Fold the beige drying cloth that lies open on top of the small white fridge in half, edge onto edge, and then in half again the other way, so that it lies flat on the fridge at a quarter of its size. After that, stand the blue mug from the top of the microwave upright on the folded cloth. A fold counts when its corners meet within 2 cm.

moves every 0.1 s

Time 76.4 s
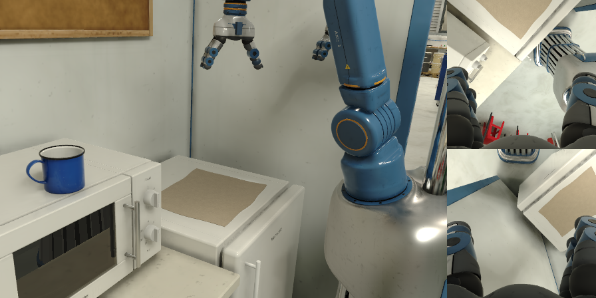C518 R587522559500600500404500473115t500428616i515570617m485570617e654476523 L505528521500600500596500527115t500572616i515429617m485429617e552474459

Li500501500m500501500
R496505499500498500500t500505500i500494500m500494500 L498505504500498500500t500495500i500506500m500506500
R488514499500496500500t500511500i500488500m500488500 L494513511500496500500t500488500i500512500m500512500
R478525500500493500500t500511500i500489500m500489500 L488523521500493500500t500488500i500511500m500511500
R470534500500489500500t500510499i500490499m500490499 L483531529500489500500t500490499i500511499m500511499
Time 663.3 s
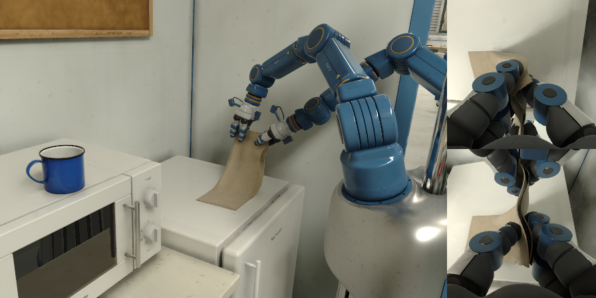C518 R537601588424558529548520585000t500489618i515512621m485510620e637520563 L518599600469595495548520586000t500505616i520493619m482491620e571516542

R500504497504500497500 L498504497504500497500
R499506498506500496500 L497506497506500496500
R498508496509499494500 L496508496509499495500
R497510495511499493500 L495509494512499494500
R496511493513500492500 L494510491513499492500
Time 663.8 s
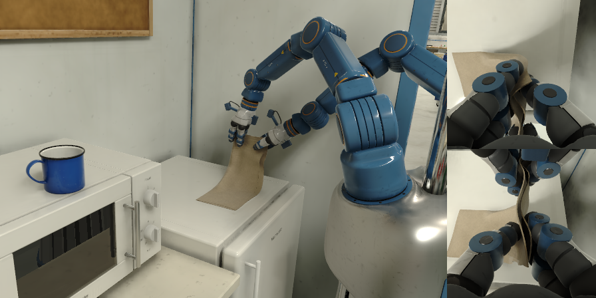C518 R536605586429560536548504588000t500489618i515512621m485510620e629518559 L516603598477597508548504588000t500505616i520493619m482491620e566510538

R495510491514500492500 L493510490514499491500
R493509489514500492500 L491510488515500491500
R492509487513500491500 L490509486515500492500
R491508486512500491500 L490508485514500492500
R491508485512500492500 L489508483514500492500
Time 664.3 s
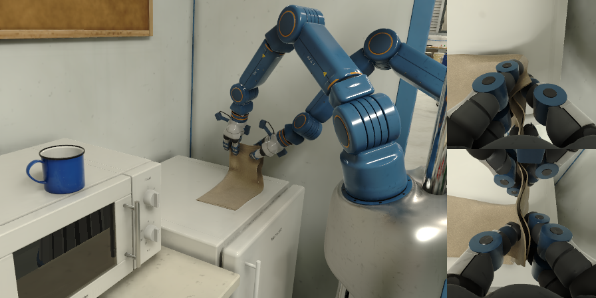C518 R532610580437559550546476586000t500489618i515512621m485510620e613517547 L512608591491594534546473585000t500505616i520493619m482491620e546503526

R490508484511501493500 L489508483513500493500
R490509483510501494500 L488509483511500494500
R490510483508500495500 L488510482510500494500
R489512482507500495500 L488511482509500494500
R488512481507501495500 L488512482509500495500
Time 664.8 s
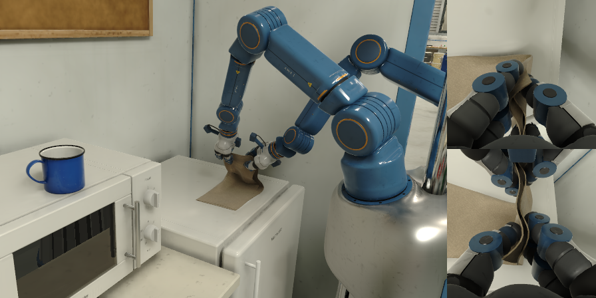C518 R526616571443555561543457579000t500489618i515512621m485510620e600521535 L506614581501585552541452577000t500505616i520493619m482491620e520508506

R488512481507501496500 L488512482509500495500
R489513482506500496500 L488512482508500495500
R490513482505500496500 L489512482507500496500
R491513483505501496500 L490513483506500497500
R491513483505501497500 L489514483506500497500
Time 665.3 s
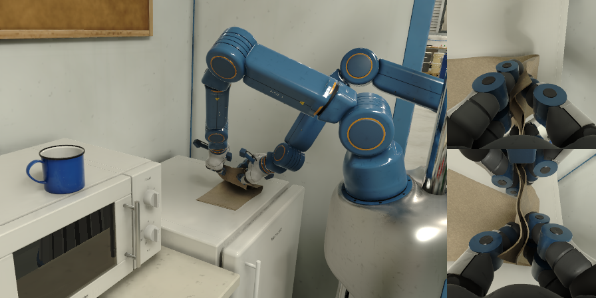C518 R521622562447552567540446574000t500489618i515512621m485510620e590529523 L501620572507578563538440571000t500505616i520493619m482491620e503522485

R491513483504500497500 L489514484506500497500
R491513484503500497500 L490514485506500497500
R492512486502500497500 L492512487505500497500
R494511488502501498500 L494510489503500498500
R496508491502501499500 L495508492502500499500
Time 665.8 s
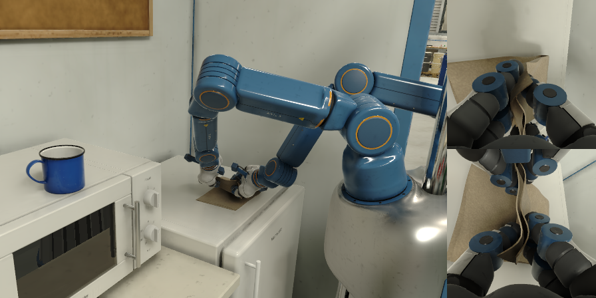C518 R516630554451550571538438569000t500489618i515512621m485510620e585538515 L495628563511571570535431564000t500505616i520493619m482491620e497535470

R497506494 L496507494502500499500
R498504496 L498505497502500499500
R499502497500500499500 L499502498
R500501498 L500501499
R501500499500500500500
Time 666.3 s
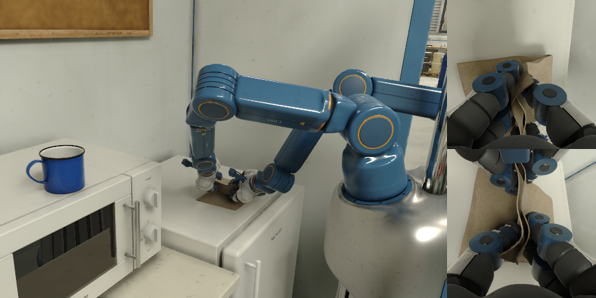C518 R515632552451549572537437568000t500489618i515512621m485510620e584540513 L494631561511569572534429562000t500505616i520493619m482491620e496539467

hold
hold
R500501499 L499501499
R499502498 L498502498501499500500
R498504497500499500500 L498504497
